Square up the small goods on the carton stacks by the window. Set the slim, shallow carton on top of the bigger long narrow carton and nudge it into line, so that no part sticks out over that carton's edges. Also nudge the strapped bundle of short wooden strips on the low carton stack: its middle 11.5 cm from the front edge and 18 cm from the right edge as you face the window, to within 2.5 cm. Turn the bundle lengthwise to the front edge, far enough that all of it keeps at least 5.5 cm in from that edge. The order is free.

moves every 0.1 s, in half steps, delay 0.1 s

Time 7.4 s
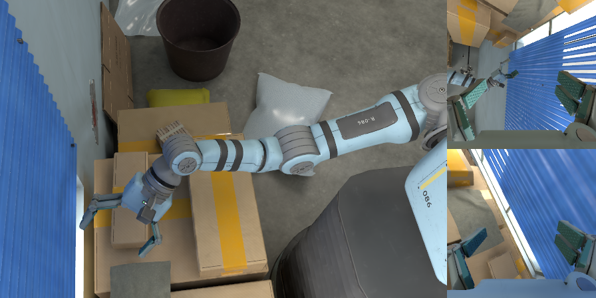C562 R461715307442563448418453533120e551694351 L515698236436538566430507429120e600710211

R500542500e500542500 Le484524498
R500542500e500542500 Le484522498
R500542500e500542500 Le483522500
R500540500e499542502 L499500502e483522500
R502542501e499544502 Le483522500
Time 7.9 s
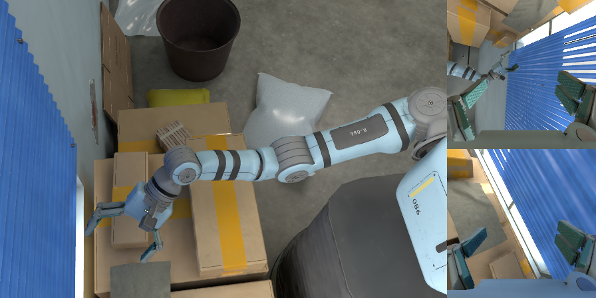C562 R461727307442563447418453533120e551707351 L515697236436538566430507429120e595716210

R501540503e499540502 Le483520500
R501540503e499540502 L500502500e482518501
R500536500e498538499 L500500500e482518501
R500534500e498538499 Le482518501
R500532500e498538499 Le481516503
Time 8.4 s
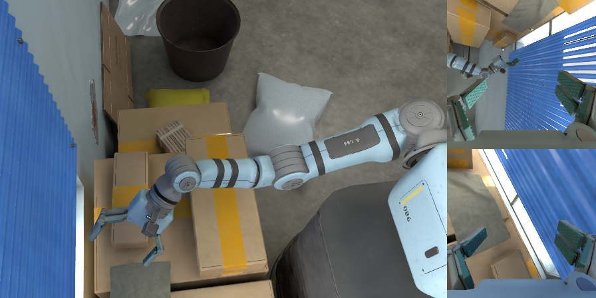C562 R461737307442563448418453533120e551716351 L515698236436538566430507429120e591720211

R500530500e498534499 L500500500e484514502
R500528500e500528500 Le488512502
R500526500e500524500 Le490510503
R502524501e500524500 Le492510503
R502522501e500522500 Le493508501
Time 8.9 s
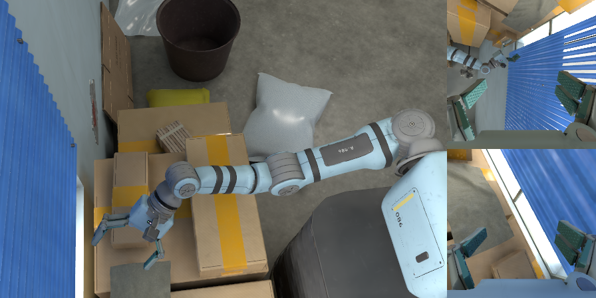C562 R461744307442563448418453533120e551724351 L515698236436538566430507429120e587723211

R500518500e500518500 Le495508502
R500514500e500514500
R500512500e500512500 L500502500
R500508500
R502506501
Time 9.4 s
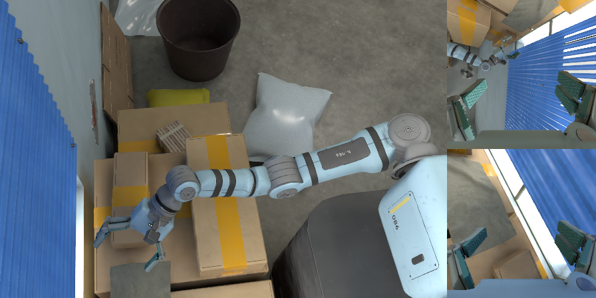C562 R461749307442563448418453533120e551728351 L515698237436538567430507429120e585724212

R502504501
hold
hold
R500500500
hold
R500500500500500500460
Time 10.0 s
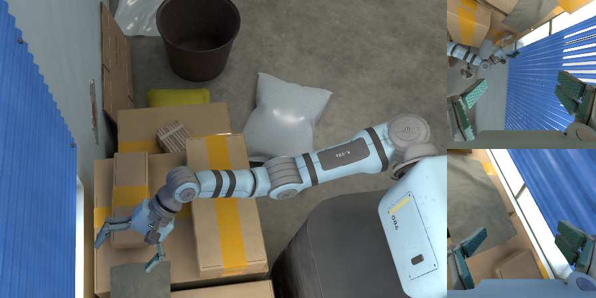C562 R461749307442563448418453533120e551729351 L515698236436538567430506429120e585724212

R502500501500498500460
R502500501500498500460
R503502503502496501460
R503504503502496501460
R502504501502496501460
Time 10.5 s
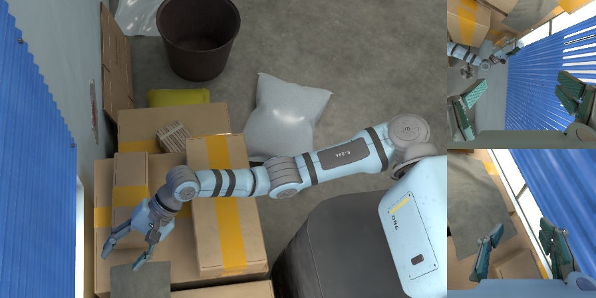C562 R461750308443563447418452531063e551729351 L515698236436538567430506429120e585724212

R502502501502498501460
R500500500500500500477
R500500500 L502500501
hold
hold
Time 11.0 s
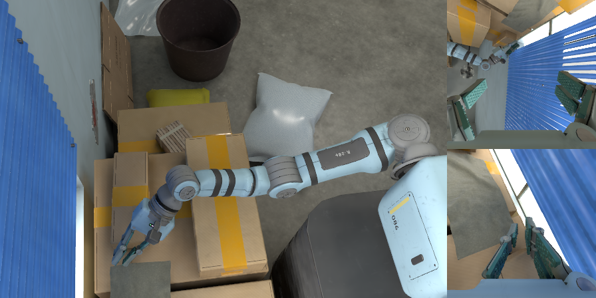C562 R462750308444563446418452530014e551729351 L515698236436538566430506429120e585724212

R502512501
R500528500
R500546500
R499558502
R500552511
R497536523
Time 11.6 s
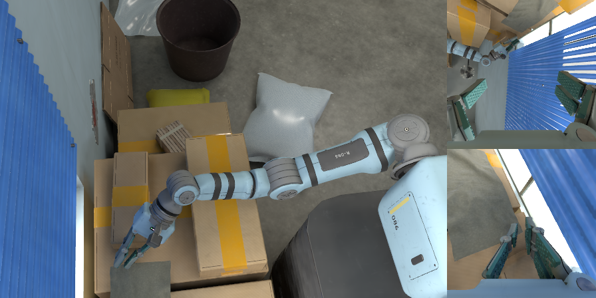C562 R462758308444563446417452530014e552732351 L515698236436538566430506429120e585724212

R496518535
R495508543
R494508552
R492506553
R491506555
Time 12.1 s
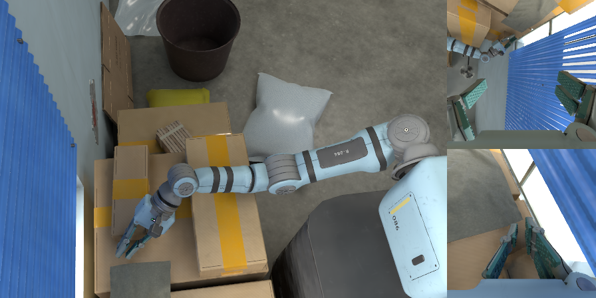C562 R461763316444563446418451530014e552735356 L515698236436538567430506429120e585724212

R492506553
R492506551
R492506551
R493506543
R495506535
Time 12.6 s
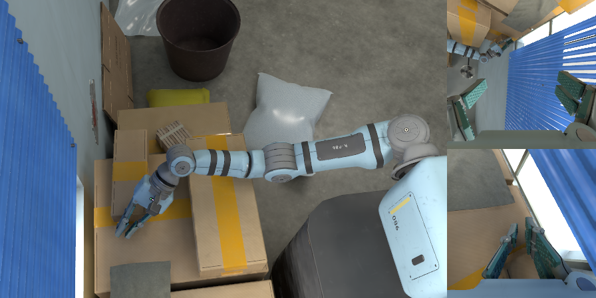C562 R459763328444563447418451530014e551734364 L515698236436538567430506429120e585724212

R498500521
R500492506
R500476496
R500460489
R502448490
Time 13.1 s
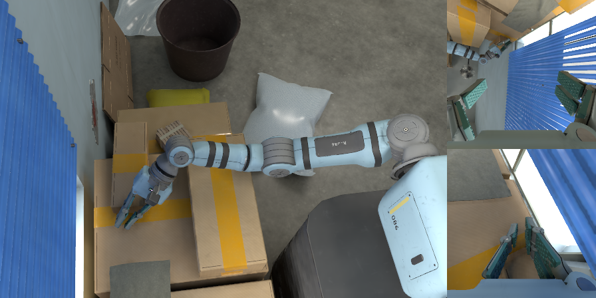C562 R458760332444563447418452530014e550732366 L515698237436538567430507429120e585724212

R502442494 L500500500
R500450504
R498462514500500500540
R499470534495506496540
R500470558487512490540
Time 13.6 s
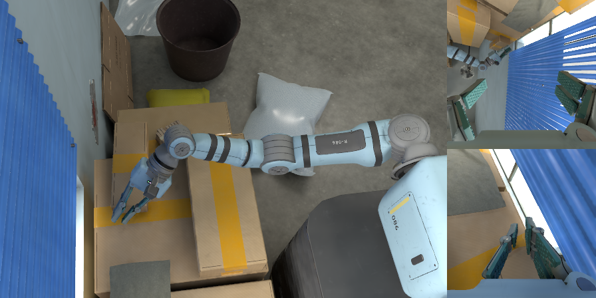C562 R458748333444563447418452530016e549728366 L515698237436538567430506429120e585724212

R504474586476522484540
R508484609469532476540 L502498501
R511496621464538472500
R513500626460542471500
R515502627459544468500
